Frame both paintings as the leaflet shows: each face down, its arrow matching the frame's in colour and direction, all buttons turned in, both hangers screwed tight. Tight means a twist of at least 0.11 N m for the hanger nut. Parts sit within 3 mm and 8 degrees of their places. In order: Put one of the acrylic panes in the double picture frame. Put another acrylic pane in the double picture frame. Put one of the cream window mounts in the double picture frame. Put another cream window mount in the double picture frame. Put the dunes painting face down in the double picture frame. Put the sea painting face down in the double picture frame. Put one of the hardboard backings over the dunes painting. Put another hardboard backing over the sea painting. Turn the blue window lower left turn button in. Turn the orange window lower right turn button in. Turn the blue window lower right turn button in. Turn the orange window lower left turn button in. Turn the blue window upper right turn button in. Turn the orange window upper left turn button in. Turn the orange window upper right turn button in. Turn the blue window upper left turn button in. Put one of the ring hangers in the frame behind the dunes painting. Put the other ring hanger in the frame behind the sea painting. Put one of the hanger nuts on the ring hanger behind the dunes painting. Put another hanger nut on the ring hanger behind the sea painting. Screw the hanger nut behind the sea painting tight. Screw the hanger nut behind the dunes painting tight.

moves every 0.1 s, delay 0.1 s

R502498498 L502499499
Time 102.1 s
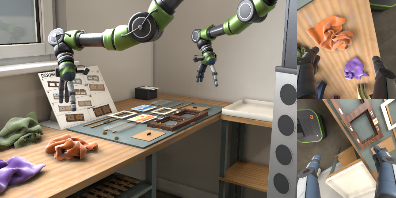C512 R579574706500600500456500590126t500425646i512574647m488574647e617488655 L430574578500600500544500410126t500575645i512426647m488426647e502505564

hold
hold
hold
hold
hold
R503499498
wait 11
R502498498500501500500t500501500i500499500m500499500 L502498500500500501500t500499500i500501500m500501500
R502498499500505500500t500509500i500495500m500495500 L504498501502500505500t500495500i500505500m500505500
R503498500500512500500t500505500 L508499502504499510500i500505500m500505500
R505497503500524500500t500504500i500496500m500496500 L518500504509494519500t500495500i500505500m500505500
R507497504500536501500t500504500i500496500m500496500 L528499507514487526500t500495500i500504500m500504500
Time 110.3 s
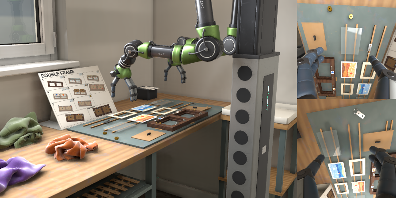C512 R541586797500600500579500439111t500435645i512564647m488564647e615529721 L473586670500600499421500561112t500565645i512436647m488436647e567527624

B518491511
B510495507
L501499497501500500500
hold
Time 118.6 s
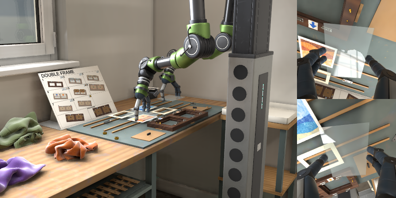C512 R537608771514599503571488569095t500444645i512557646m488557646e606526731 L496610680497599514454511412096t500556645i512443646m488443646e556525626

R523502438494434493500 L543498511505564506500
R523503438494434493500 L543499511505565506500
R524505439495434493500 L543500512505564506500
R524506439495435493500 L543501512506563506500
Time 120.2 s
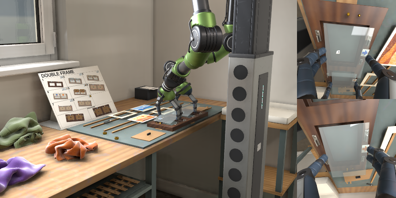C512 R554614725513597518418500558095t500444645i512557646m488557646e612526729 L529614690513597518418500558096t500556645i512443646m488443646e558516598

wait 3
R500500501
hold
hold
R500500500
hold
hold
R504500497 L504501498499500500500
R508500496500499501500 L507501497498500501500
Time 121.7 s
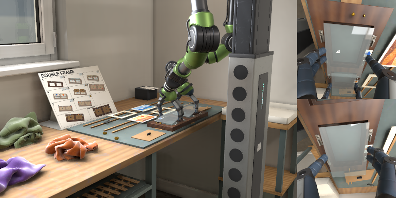C512 R556615724512598518418500557095t500444645i512557646m488557646e613526729 L531615689512598517418500558096t500556645i512443646m488443646e556516597

R501504500 L501504500
R500505500 L501504500
R500504500 L500504500
R500503499 L500503500
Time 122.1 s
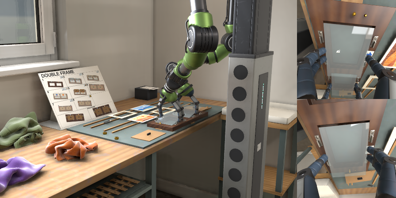C512 R556616723512598518418500557095t500444645i512557646m488557646e613526729 L531616689511598516418500558096t500556645i512443646m488443646e555516598

L500502499
R500501498 L499501498
R499500498 L499501497
R499500498t500506501i500495501m500495501 L498501497t500494501i500505501m500505501
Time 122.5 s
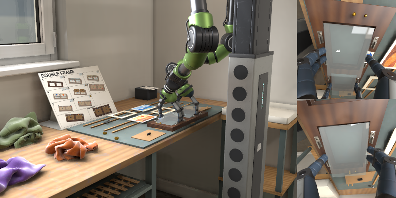C512 R556617723512598518418499557095t500444645i512557646m488557646e613526729 L531617689512598516418500558096t500556645i512443646m488443646e555516598

R499500498t500502500i500498500m500498500 Lt500498500i500502500m500502500
Rt500499500i500501500m500501500 L499501498t500501500i500499500m500499500
Rt500498500i500502500m500502500 Lt500502500i500498500m500498500
Rt500497500i500504500m500504500 Lt500503500i500497500m500497500
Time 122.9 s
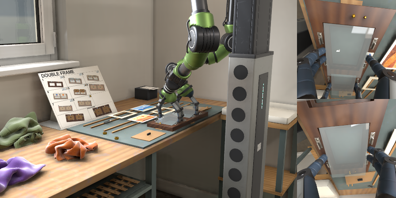C512 R555617723512598518418499557098t500443645i512558646m488558646e612526729 L531617688512598516418500558098t500557645i512442646m488442646e556516598

Rt500496500i500505500m500505500 Lt500504500i500495500m500496500
Rt500493500i500508500m500505500 Lt500507500i500492500m500495500
Ri500506500 Li500492500
Ri500502500 Li500493500
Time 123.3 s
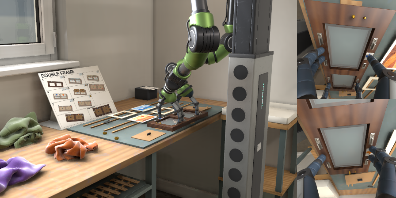C512 R555617722512598518418499557110t500437645i512565646m488563646e612526729 L530617688512598516418500558109t500563645i512437646m488438646e556516598

Ri500498500 Lt500501500
R501500500
hold
R501499500 Li500501500
R501495500499500501500 L501495500499500501500i500502501
R501490501496500503500 L501491500497500503500i500503501
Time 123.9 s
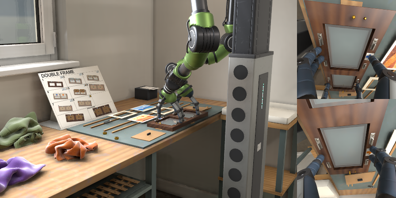C512 R555617722512598518418500557112t500435645i512564646m488564646e612526729 L530617688512598516418500558114t500565645i512432646m488436646e556516598

R502487502491501506500 L501487501492500506500i500504500
R502485502487501509500 L502485502488500509500i500503500
R502487502486501510500 L502486503488500509500
R502490502489500508500 L502489503490500507500
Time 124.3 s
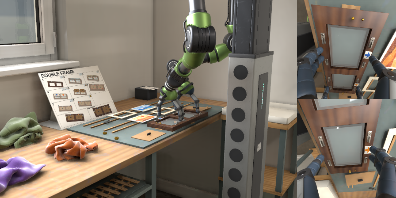C512 R555613723507599511418500558112t500435645i512564646m488564646e617526729 L530614688507599509418500558112t500565645i512436647m488436646e551516598

R501494501493500505500 L501493502
L501496500496500502500
hold
hold
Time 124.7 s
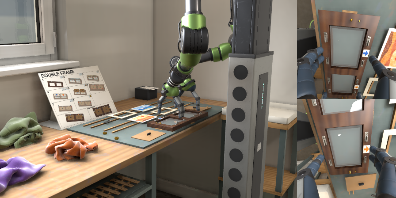C512 R556611723500600500419500558112t500435645i512564646m488564646e622525728 L531611688501600501418500558112t500565645i512436647m488436646e547518600

hold
hold
L501500501
hold
hold
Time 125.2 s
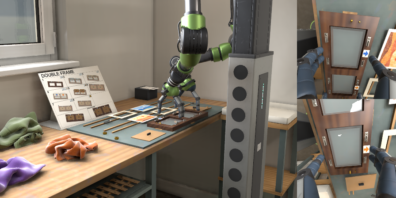C512 R555611723500600500419500558112t500435645i512564646m488564646e622525728 L531611688500600500418500558112t500565645i512436647m488436646e547518600

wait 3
L500500500
L500501500
hold
hold
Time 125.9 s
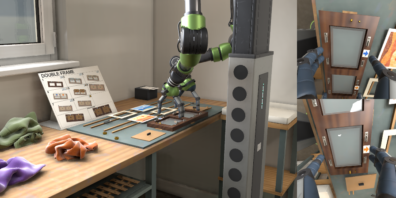C512 R555611723500600500419500558112t500435645i512564646m488564646e622525728 L531611688500600500418500558112t500565645i512436647m488436646e547518600

hold
L494499504
L487498509
L473496519
R501500501500499501500 L460494528
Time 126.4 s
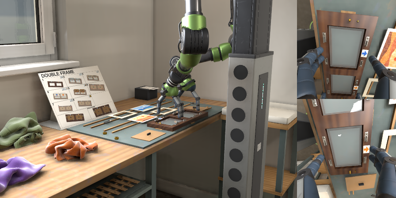C512 R555611723500600500419500558112t500435645i512564646m488564646e622525728 L529611689500600500418500558112t500565645i512436647m488436646e548518601

R499500502500495502500 L447494536
R497499504501489504500 L439494541
R493499508502476507500 L435496543
R489498511503464510500 L434498544
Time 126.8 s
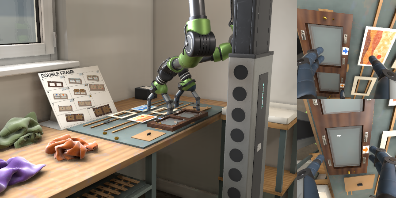C512 R555611723498600501416498554112t500435645i512564646m488564646e622525728 L515610699501600500418501558112t500565645i512436647m488436646e554522613

R485498515503451509500 L434500544500501501500
R482498517504442506500 L434502544
R480498519505437500500 L435504544
R480498519505435495500 L436506543
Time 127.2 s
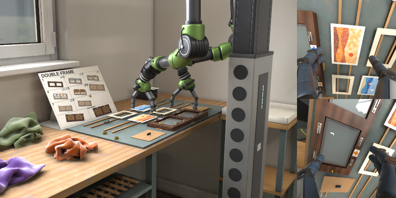C512 R550610728488599500401488510112t500435645i512564646m488564646e621525728 L494610714501600500419501558112t500565645i512436647m488436646e549526633

R478499519505435491500 L442507539
R478500520505435490500 L451507533501500501500
R478500520505435492500 L465506523
R479500520504434495500 L477504514
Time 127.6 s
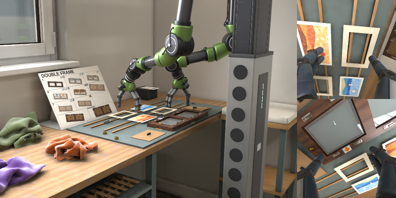C512 R543610734495600498418495442112t500435645i512564646m488564646e614526729 L475612727501600499419501559112t500565645i512436647m488436646e536524652

R480501520503433498500 L489502507
R480502520502433500500
R480503520501433501500 L499500501
R479503520501433501500
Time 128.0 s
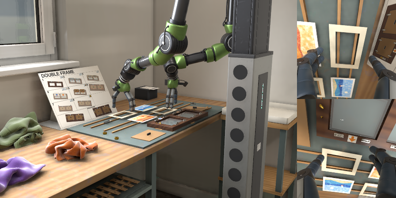C512 R536611741500600499478499403112t500435645i512564646m488564646e614526729 L469614731500600500419500559112t500565645i512436647m488436646e531523658

R480504520501436501500
R482504519501441501500
R484504516501448502500
R486503513500456502500
